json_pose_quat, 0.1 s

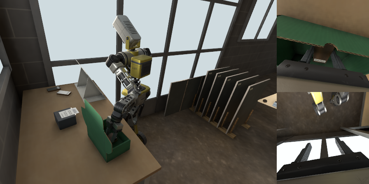R 290 -182 89, -8 2 -100, 20 98 1, 79. L -290 556 37, 6 34 -94, -98 18 0, 55. Base. Camera -804 997 736, 52 -70 -48, -77 -63 8
{"right": {"position": [0.290, -0.182, 0.089], "rotation": [0.041, -0.102, -0.994, -0.007], "gripper": 0.079}, "left": {"position": [-0.290, 0.556, 0.037], "rotation": [0.132, -0.631, 0.757, 0.112], "gripper": 0.055}, "base": [0.000, 0.000, 0.000]}

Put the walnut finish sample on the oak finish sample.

{"left": {"position": [-0.290, 0.556, 0.036], "gripper": 0.076}}
